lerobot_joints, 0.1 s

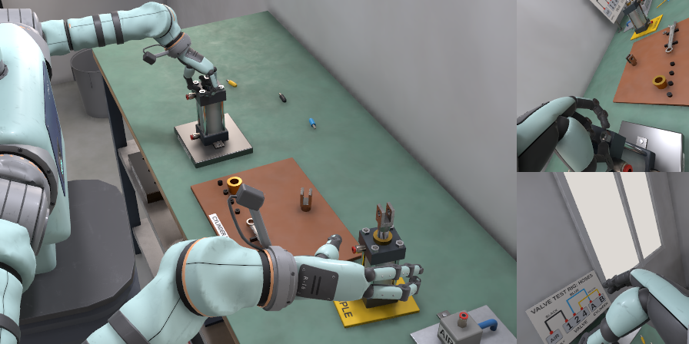R joints -26 77 43 129 70 -52 124, 411 -418 491, 72 57 -39, 63 -77 4, 81, tips 13 -10 103, 18 89 104, 3 90 105. L joints -10 61 9 96 100 -69 -14, 369 487 162, 0 -1 -100, -90 43 -1, 5, tips 7 -26 90, 23 -50 91, 6 -37 59. Torso joints 426. Base. Camera 161 -938 1066, 18 76 -62, 97 -25 -3
{"right_j1.pos": -25.8, "right_j2.pos": 77.3, "right_j3.pos": 42.7, "right_j4.pos": 129.4, "right_j5.pos": 69.8, "right_j6.pos": -51.9, "right_j7.pos": 123.9, "right_grip.pos": 100, "right_thumb_x.pos": 12.6, "right_thumb_y.pos": -10.3, "right_thumb_z.pos": 103.3, "right_index_x.pos": 17.8, "right_index_y.pos": 89.0, "right_index_z.pos": 104.3, "right_middle_x.pos": 3.4, "right_middle_y.pos": 89.6, "right_middle_z.pos": 105.3, "left_j1.pos": -9.5, "left_j2.pos": 61.3, "left_j3.pos": 8.8, "left_j4.pos": 96.0, "left_j5.pos": 100.0, "left_j6.pos": -68.9, "left_j7.pos": -13.6, "left_grip.pos": 6, "left_thumb_x.pos": 7.2, "left_thumb_y.pos": -25.8, "left_thumb_z.pos": 90.4, "left_index_x.pos": 22.7, "left_index_y.pos": -50.0, "left_index_z.pos": 91.3, "left_middle_x.pos": 5.7, "left_middle_y.pos": -37.2, "left_middle_z.pos": 58.8, "t1.pos": 425.8, "forward.pos": 0.0, "left.pos": 0.0, "turn_left.pos": 0.0}

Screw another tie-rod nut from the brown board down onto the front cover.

{"right_j1.pos": -25.8, "right_j2.pos": 77.2, "right_j3.pos": 42.7, "right_j4.pos": 129.4, "right_j5.pos": 69.8, "right_j6.pos": -51.9, "right_j7.pos": 123.9, "right_grip.pos": 100, "right_thumb_x.pos": 12.6, "right_thumb_y.pos": -10.3, "right_thumb_z.pos": 103.3, "right_index_x.pos": 17.8, "right_index_y.pos": 89.0, "right_index_z.pos": 104.3, "right_middle_x.pos": 3.4, "right_middle_y.pos": 89.6, "right_middle_z.pos": 105.3, "left_j1.pos": -9.5, "left_j2.pos": 61.3, "left_j3.pos": 8.8, "left_j4.pos": 96.0, "left_j5.pos": 100.0, "left_j6.pos": -68.9, "left_j7.pos": -13.6, "left_grip.pos": 11, "left_thumb_x.pos": 16.3, "left_thumb_y.pos": -23.8, "left_thumb_z.pos": 90.4, "left_index_x.pos": 15.0, "left_index_y.pos": -52.5, "left_index_z.pos": 91.8, "left_middle_x.pos": 5.7, "left_middle_y.pos": -37.2, "left_middle_z.pos": 58.0, "t1.pos": 425.8, "forward.pos": 0.0, "left.pos": 0.0, "turn_left.pos": 0.0}
